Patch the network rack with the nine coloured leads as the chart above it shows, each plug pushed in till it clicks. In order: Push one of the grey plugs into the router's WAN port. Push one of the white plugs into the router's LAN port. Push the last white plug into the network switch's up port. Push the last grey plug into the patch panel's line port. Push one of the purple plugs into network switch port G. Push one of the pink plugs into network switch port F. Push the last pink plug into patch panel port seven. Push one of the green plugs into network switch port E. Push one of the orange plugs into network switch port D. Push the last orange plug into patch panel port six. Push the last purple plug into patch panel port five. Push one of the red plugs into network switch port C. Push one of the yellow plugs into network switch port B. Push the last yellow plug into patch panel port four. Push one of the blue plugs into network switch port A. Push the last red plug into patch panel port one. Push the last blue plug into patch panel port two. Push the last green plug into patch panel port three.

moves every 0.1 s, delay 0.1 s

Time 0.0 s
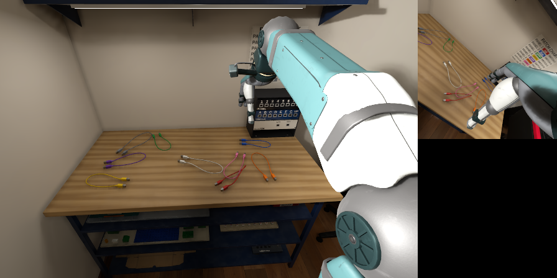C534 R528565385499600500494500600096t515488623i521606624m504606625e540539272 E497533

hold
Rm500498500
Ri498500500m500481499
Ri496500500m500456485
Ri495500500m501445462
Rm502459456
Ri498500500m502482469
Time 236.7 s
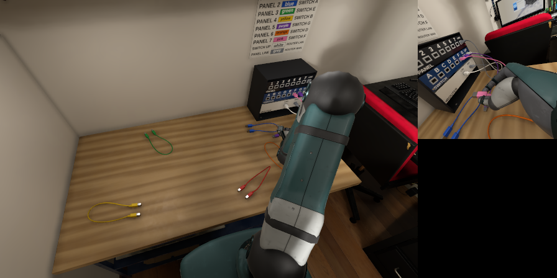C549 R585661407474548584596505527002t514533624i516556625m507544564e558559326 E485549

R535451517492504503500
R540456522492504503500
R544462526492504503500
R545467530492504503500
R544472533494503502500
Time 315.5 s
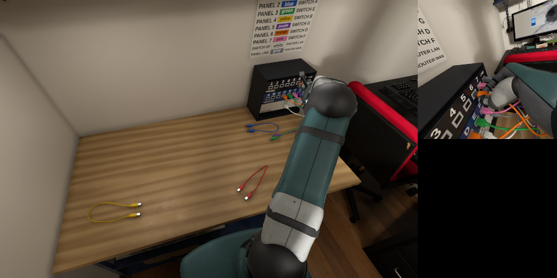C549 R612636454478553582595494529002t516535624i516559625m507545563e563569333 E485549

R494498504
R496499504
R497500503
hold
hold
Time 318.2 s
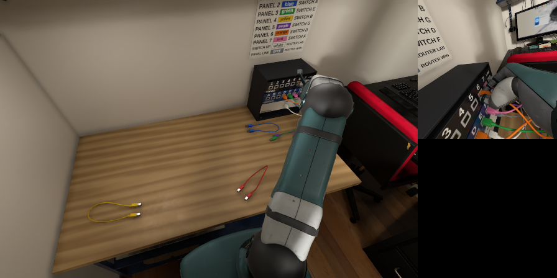C549 R610636457477554581595494531000t514538623i516560625m507545563e563570334 E485549

hold
R499501501500500500500
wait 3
R500500500 B500500500
hold
hold
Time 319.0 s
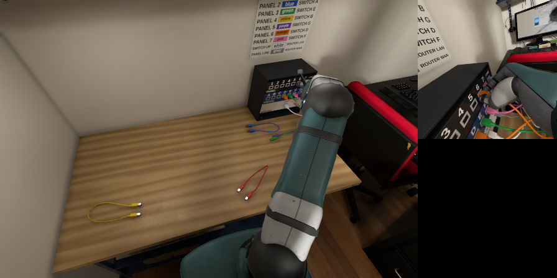C549 R610636457477554581595494531000t515538623i516560625m507545563e563570333 E485549

hold
Rt504529487i506469485
Rt502515495i503484495
Rt500499500i500501500
Rt500498500i499503500
Rt500496499i499504499
Rt500492500i499507500m500499503
Rt501492500i500508500m500498504
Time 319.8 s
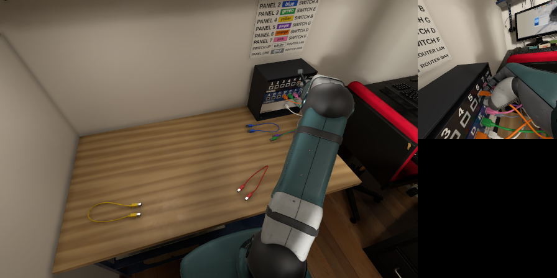C549 R611636457477554581595494531005t514534623i516562625m507545563e563570333 E485549

Ri500509501m500499507
Rt500498501i499509501
R498496497i499509501
R494489490499500501500i498509501m499500502
R487483477496500502500i499507501m499500502
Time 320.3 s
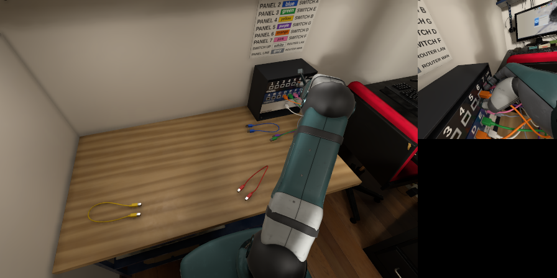C549 R610634455477554581595494531015t515527624i515571625m507543571e563569332 E485549

R478482462491499504500i500498500m500500502
R473485453487498504500i500494500m500500502
R471491451484497503500i500493500m500500502
R474503457482492497500
R480518467480485488500
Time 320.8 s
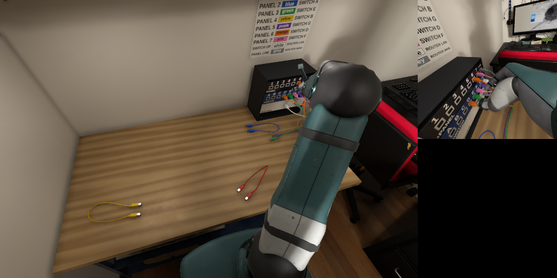C549 R597628433472568568594505534014t515527625i515569626m506543573e555551317 E485549

R487529479480480482500
R493534489482477480500
R497535496484476479500
R499536499486476479500
R499537499487476479500
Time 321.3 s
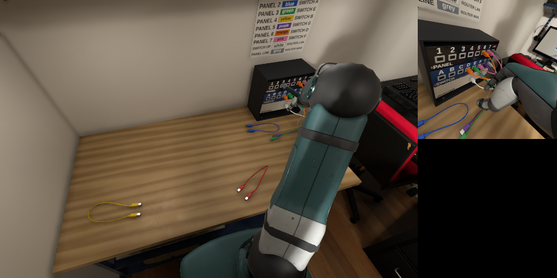C549 R593646423482593531572491568013t515527625i515567626m506543574e554550317 E485549

R499537499487475480500
R499537499487475480500
R499537499488474480500
R499534499489475481500
R499532499490478483500
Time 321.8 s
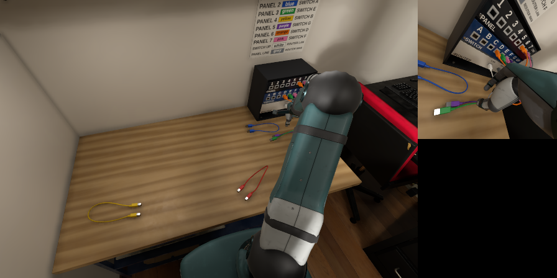C549 R594666421511599506528491596013t515527625i515567626m506543574e557559326 E485549

R499526499492482487500
R499520499494486490500
R499512499497491494500
hold
hold
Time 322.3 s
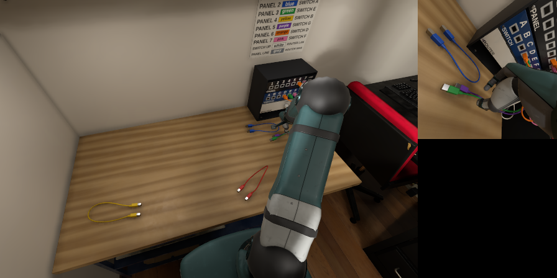C549 R594677421530595500500500600013t515527625i515567626m506543574e558566332 E485549

R499500499500500500500t500501500i500497500
R493502499500497498500t500505500i500493500
R486505500500493496500
R480507500501490494500t501504499i501495499
R476508500501488492500t501512497i502488496m500500498
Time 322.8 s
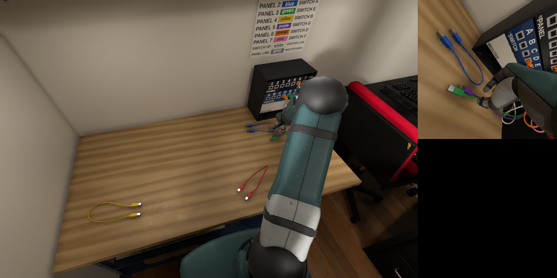C549 R590679421534594503493500600006t515531625i515561626m506543574e557565332 E485549

R474509500501487492500t500501500i500500499m500500501
R475511500501488493500i499503501m500500501
R479513500501491495500i499506502
R485514500501494497500
R491513500
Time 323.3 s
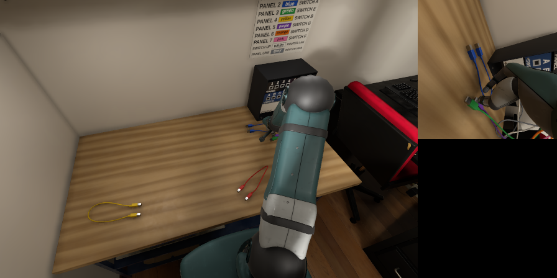C549 R579684421544589512473500596004t515533624i516560625m506543574e552566335 E485549

R496510501
hold
hold
hold
hold
R501500497t500494500i499506500
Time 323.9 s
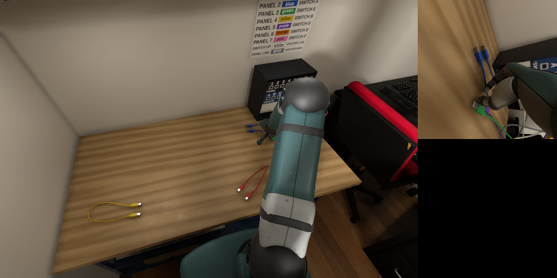C549 R577688421544589513472500596004t515533624i516560625m506543575e552569337 E485549

R503500495
R505500494500501500500
R508500494500502500500
R510500496500502500500
R511500498500502500500i500501500
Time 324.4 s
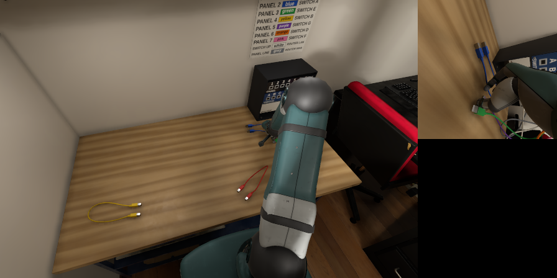C549 R580688418545589512474500597012t515527624i515566625m506543575e553568336 E485549

R511500501
R511500503500501500500
R510500504500502500500
R509500504
R507500504500501500500
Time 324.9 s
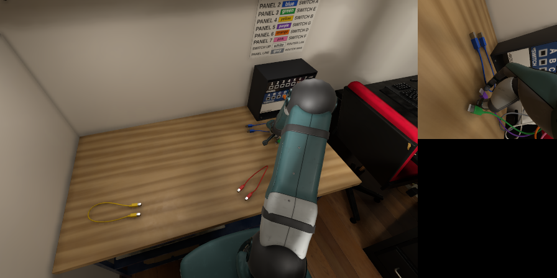C549 R585688419545589511477500597013t515527624i515566625m506543575e555569336 E485549

R506500503
hold
hold
hold
Rt500505500i500495500
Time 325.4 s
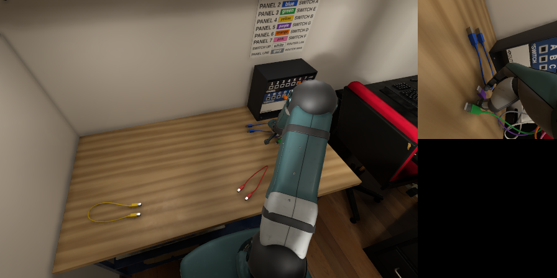C549 R587688421545589510478500597013t515527624i515566625m506543575e556570336 E485549

hold
Rt500505500i500495500
Rt500504500i501495500
Rt500504500i501495500
Rt500504500i501495500
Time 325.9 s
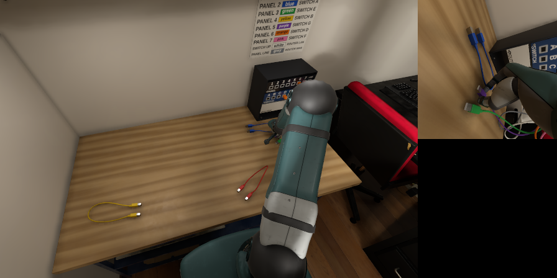C549 R587688420545589510478500597004t515533624i516560626m506543574e556570336 E485549

Rt500502499i500497499m500500499
Rt500503498i500496498m500500497
R501500502500503503500t501506498i501494498
R503500504499507507500m500500497
R504499506498512512500m500500497
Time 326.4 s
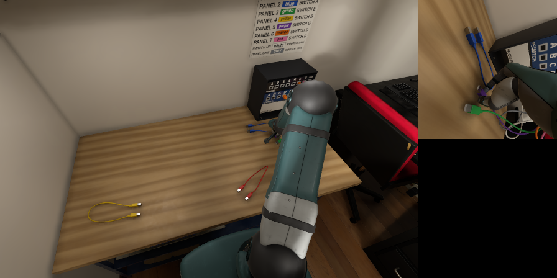C549 R588688421543590509481500598002t515533624i516559625m506543572e556570336 E485549

R505499507499517516500
R505500508500520517500
R505500506501521517500
R505501505502521516500
R505501504503521515500
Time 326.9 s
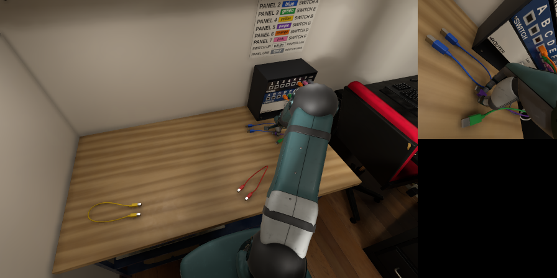C549 R589688424515599498516499599002t515533624i516558625m506544569e558573338 E485549

R505501503505522515500
R504501502506522515500
R504501502507521514500
R504502502509521513500
R503502501510521513500
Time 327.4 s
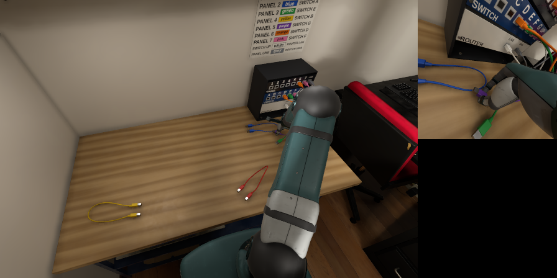C549 R590688426488599509554499584002t515533624i516558626m506544569e561574338 E485549

R503502500511521513500
R503503500513520513500
R502503500515519512500
R502504500516518512500
R502504500518516511500
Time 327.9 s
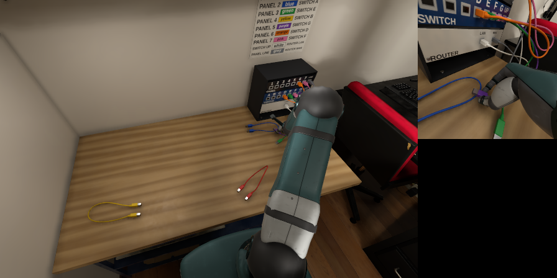C549 R591688428473588539582499557002t515533624i516558626m506544569e562574337 E485549

R502505500520515510500
R502505501521513510500
R501505501522511509500
R501505501522509508500
R501505500520507507500
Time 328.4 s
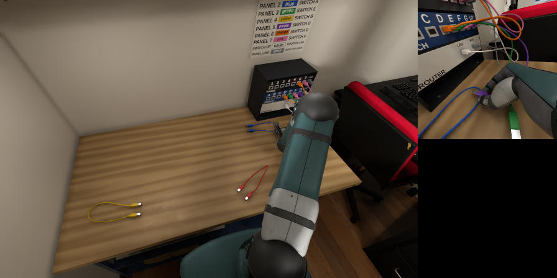C549 R592689429473560575594499535002t516533624i516558626m506544569e564581340 E485549

R501504501517505505500
R501503501511503503500
R500501500505501501500
R500500500
hold
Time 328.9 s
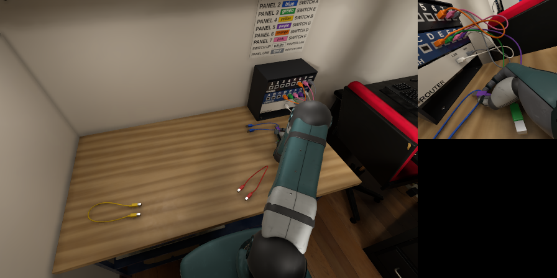C549 R592689430474541588596500528002t516533624i516558626m506544569e565589343 E485549

hold
hold
hold
hold
hold
Rt500509498i501491497m500500498
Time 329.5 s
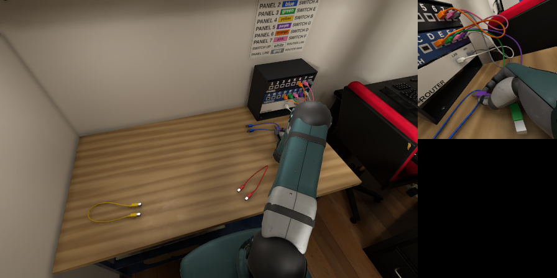C549 R592689430474541588596499528002t516533624i516558626m506544569e565589343 E485549

R501499499t501513497i502487496m500500497
R503489493499501500500t501514496m500500497
R505476486498502501500m500500497
R507461478498503501500m500500497
R509450473497503500500t501514496i502485495
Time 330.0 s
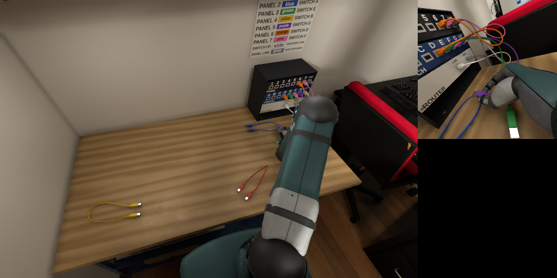C549 R594682425476542587596501526001t516534624i516558626m506544566e565583341 E485549

R510444473495503500500t501517494i502483493m500501498
R510442477494503501500t502519493i503481492
R511440485493502502500t502522492i504478491
R511439496491501502500t502524490i504476489
R511441511490499502500t503527489i505474488
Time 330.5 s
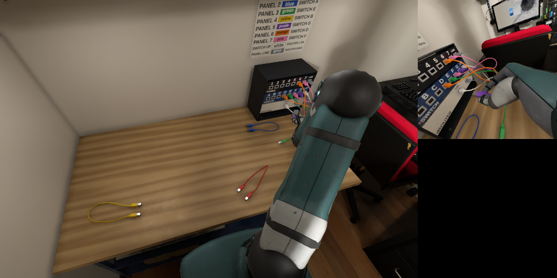C549 R600651414479551584598505521001t515535624i516558626m506545563e560555321 E485549

R512446527490498502500
R513465542496497500500t503526489
R514487550502497497500
R511505551506497496500
R506513547508497496500
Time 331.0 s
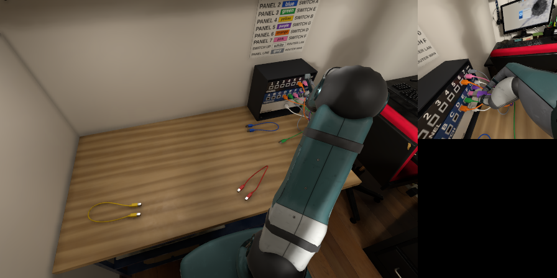C549 R606633433477557579597506525001t515535624i516558626m507545563e558551317 E485549

R501513537508498496500
R499510526506498498500
R499506513503499499500
hold
Rt502520493i504480492m500500499
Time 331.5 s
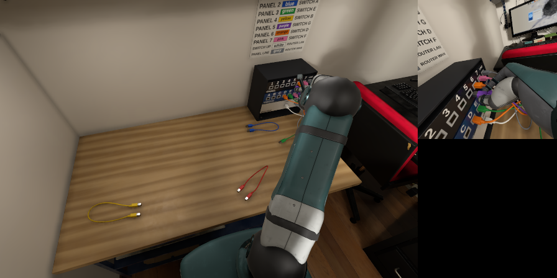C549 R607637448476551583596499528001t515535624i516558626m507545563e561564329 E485549

Rt501513496i502487495
hold
hold
hold
hold
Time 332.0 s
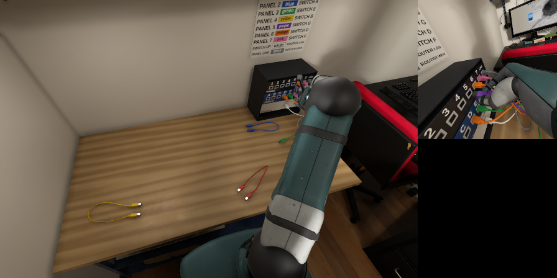C549 R607638448476551583596499528002t514534625i516558626m507545562e561564329 E485549

R500499501499500501500t502512496i502488496
R500498503497500502500t502511497i502489497
R499497504495500503500t502510497i502490497
R499496505494500503500t501509498
R500497504495500503500i501491497m500500501
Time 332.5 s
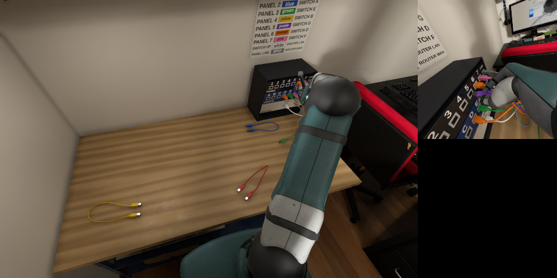C549 R606637449474554580596504528002t515534625i516558626m507545562e561564329 E485549

R500499503t501509498
R500501503
R500502503t501508498m500500501
R501501503
R501501504t501509497m500500501
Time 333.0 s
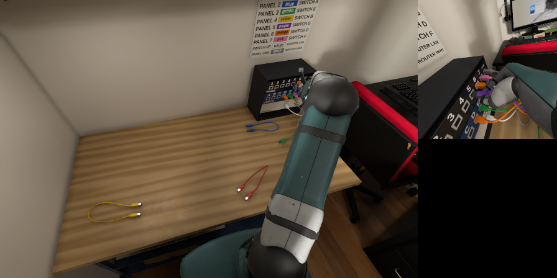C549 R606637451473556578596507528002t514534625i516558626m507545563e561565330 E485549

R500502504t502511497i502490497
R499502504t502513496i502490496
R499501504t502514496i502489496m500500499
R497500503500499500500t502516495i502488495
R495499503t503517495i502487495
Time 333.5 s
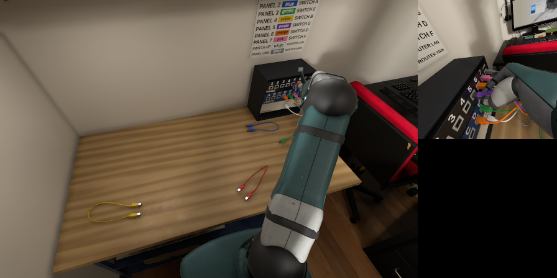C549 R606637452473556578596507528002t514533625i516556625m507545563e561565331 E485549

R494498502i502486495
R494497502500499500500t503515495
R494497502t503514496
R494497503
hold
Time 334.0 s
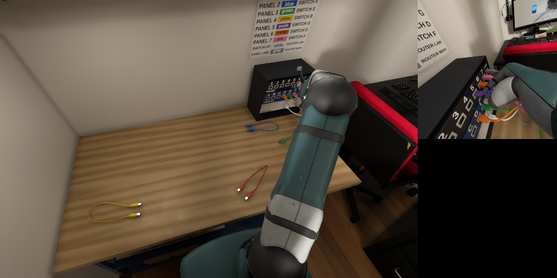C549 R604636452472557578595507529001t514535625i516558626m507545563e560564330 E485549

R496499503
R497500503
hold
hold
R497499502t501513495
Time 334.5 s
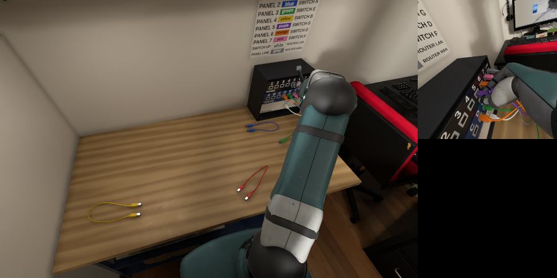C549 R604636452472556578595507529002t514535625i516559626m507545563e560565331 E485549

hold
hold
hold
R498500502t502517495i504479492
Rt503527489i506469485m500500501
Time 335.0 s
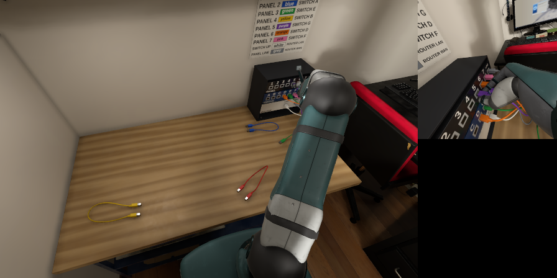C549 R604636453472556578595507529002t514535624i516558626m507545563e560565331 E485549

R498499502t504533485i506464480
Rt504533484i505464479
R497499503m500500499
R496500504i507465480
R495500506500499500500
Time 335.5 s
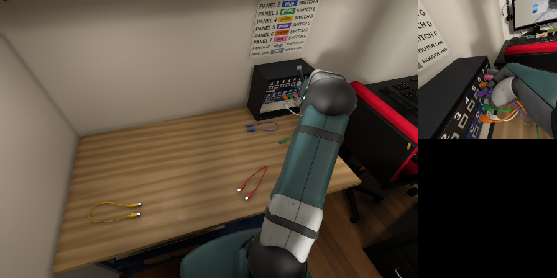C549 R604636453472557578595507529001t513535624i516557626m507545563e560565331 E485549

R494500508
R493500510
R492500511500498499500
R492501512t507534483i507466481
R491501513
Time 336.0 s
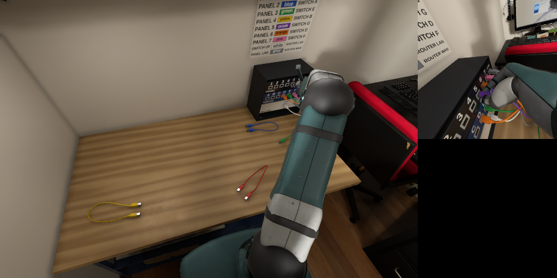C549 R603635455471557577595507530000t511536624i516558626m507545563e560566332 E485549

R490501512501499500500
R491501512
R494502506
R497502504
R497502503500500500500
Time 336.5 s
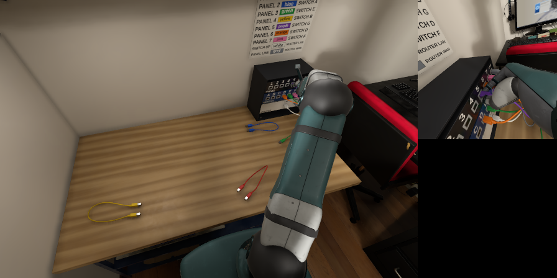C549 R603635455471557577595507530000t510537623i516559626m507545563e560567332 E485549

R497502503
hold
hold
R500500501500500500500 B500500500
hold
hold
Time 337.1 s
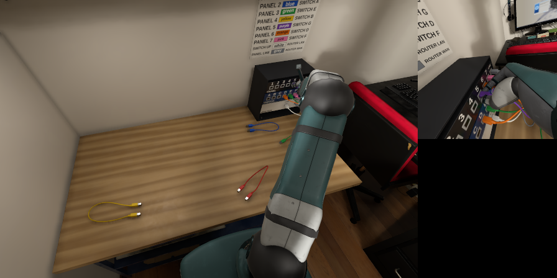C549 R604635455472557577595507530000t510537623i516558626m507545563e561566332 E485549

hold
R500500500
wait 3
Rt506524490i504474488
Rt502507498i501492498
Rt500499500i500501500
Rt500497500i499503500
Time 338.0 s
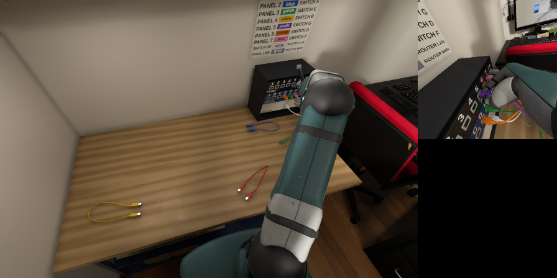C549 R604635455472557577595507530000t510536624i517559626m507545563e561566332 E485549

Rt500496500i499505500m500500501
Rt503491500i498510499m500498504
Rt505492500i498511499m500499507
R500501501t504496500i498512499m500499505
R500502501i498512500
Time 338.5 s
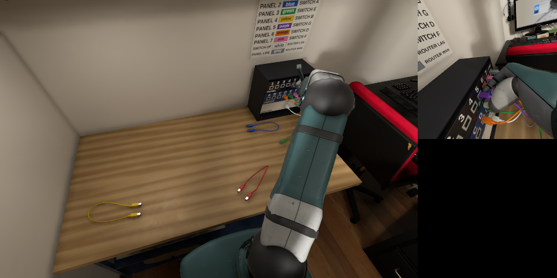C549 R604635455472557578595507530010t512527624i516561624m507543567e561566332 E485549

R501502500i498511501m500500502
R501501499i498511502
R497496495499500501500i498511503m500500502
R492490487497500501500t501500501m499500502
R485485474494499502500m499500502
